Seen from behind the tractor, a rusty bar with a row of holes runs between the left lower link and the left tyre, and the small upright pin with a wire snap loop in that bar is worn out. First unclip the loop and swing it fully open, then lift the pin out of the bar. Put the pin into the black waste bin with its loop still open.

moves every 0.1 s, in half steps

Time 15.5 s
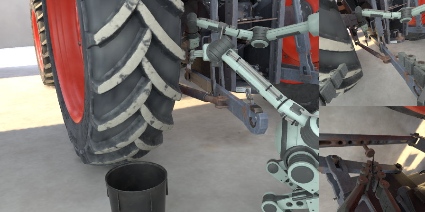C516 R540565682498585552462451578002e622537654 L547540549504521598600501496116e599574443

R524480432509480505500
R529476414510476507500e537522523
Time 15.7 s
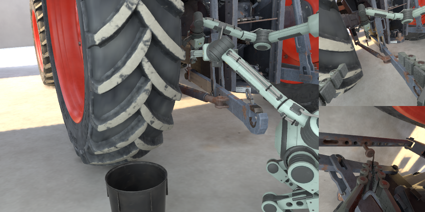C516 R543563674491583555457447573002e626540656 L547540549504520598600501496116e599574443

R532478406510472508500e533520520
R534480403510472508500e528520513
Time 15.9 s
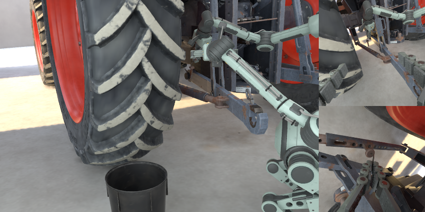C516 R546560663482580558451442565002e630542659 L547540549504520598600501496116e599574443

R534484401510472508500e522514510
R532488402510470508500e518504511
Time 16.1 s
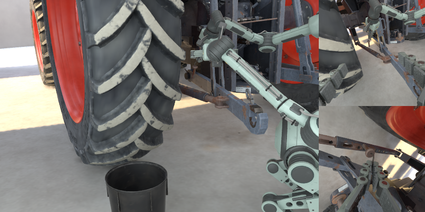C516 R550558652472576559447437556002e632544660 L547540549504520598600501496116e599574443

R532498402509470509500e515506509
R532506402508470512500e512514503
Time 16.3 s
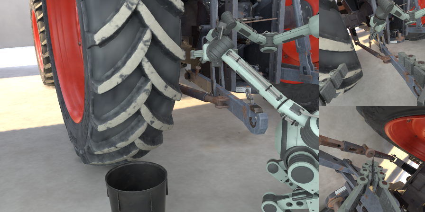C516 R554558642462573557443433548002e634545661 L547540549504520598600501496116e599574443

R529516401509470514500e513526499
R525524402507470515500e507526490
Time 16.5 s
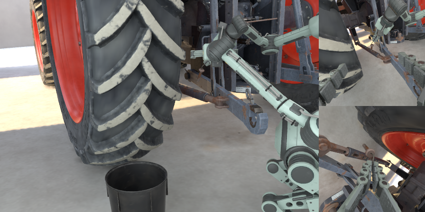C516 R557560631452568555442428539002e636547661 L547540549504520598600501496116e599574443

R518534401507468515500e506528489
R508542404504468514500e505530487
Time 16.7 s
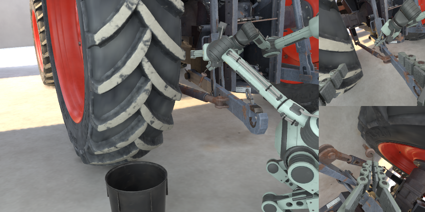C516 R559564620442564550443424530002e636550659 L547540549504521598600501496116e599574443

R496548405502466510500e500536480
R484550408502466508500e503556468
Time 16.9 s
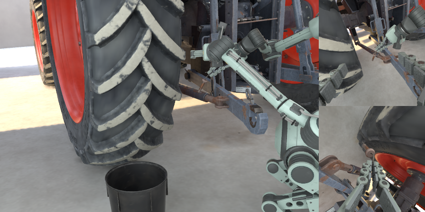C516 R558570610433561543442421522002e636554657 L547540549504521598600501496116e599574443

R470552415501466506500e510574454
R458552418501468502500e511576447
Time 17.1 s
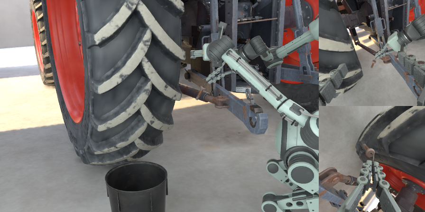C516 R554575601428560535441421514002e637562652 L547540549504521598600501496116e599574443

R449552422500468500500e501552455
R442550427499468498500e488522470
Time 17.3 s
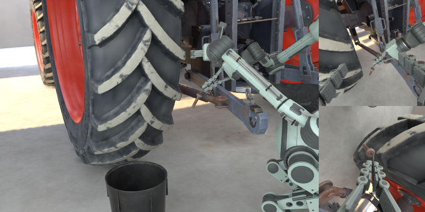C516 R548581592424560526439421507002e637568647 L547540549504521598600501496116e599574443

R438550432498468496500e478506477
R434548434500470496500e473500475
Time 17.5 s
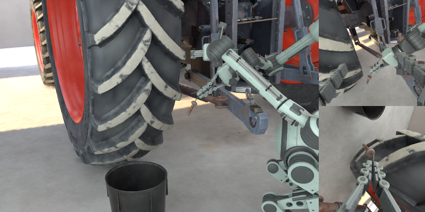C516 R541587585423561517438422500002e634569644 L547540549504521598600501496116e599574443

R432548434499470494500e470498472
R429546438499470494500e465494472
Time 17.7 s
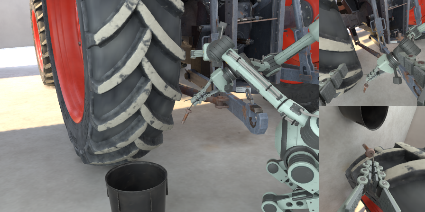C516 R533592577423563509436423493002e631569640 L547540549504521598600501496116e599574443

R426546440498470492500e462490469
R425544442498472492500e459488464
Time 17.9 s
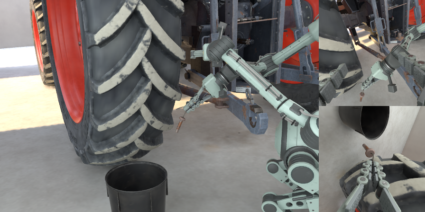C516 R525597571425566501435425486002e626568637 L547540549504521598600501496116e599574443

R425542442498472492500e457484458
R426546444498472492500e455482455
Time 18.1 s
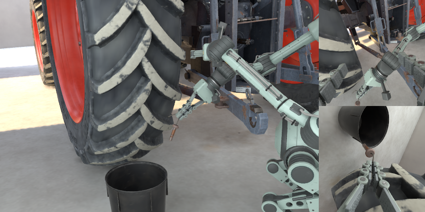C516 R517602564427568493434428479002e621567632 L547540549504521598600501496116e599574443

R424542445498472492500e450478448
R426540448498474492500e449474442
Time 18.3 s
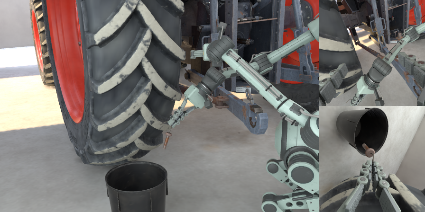C516 R509607558431571485434430473002e616565626 L547540549504521598600501496116e599574443

R439532458499478494500
R456522472498484496500
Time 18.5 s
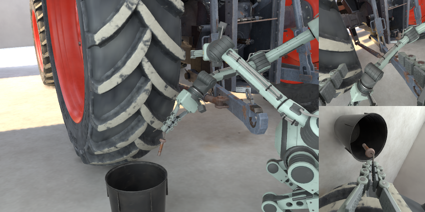C516 R503611553434572480435431468002e611562619 L547540549504521598600501496116e599574443

R476510487
R490502498
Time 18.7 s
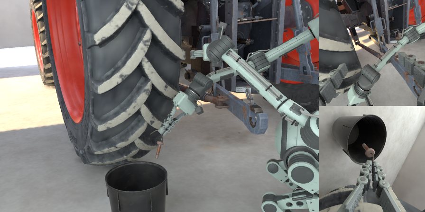C516 R501612552434572478436431467002e610561617 L547540549504521598600501496116e599574443

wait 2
R500498500
hold
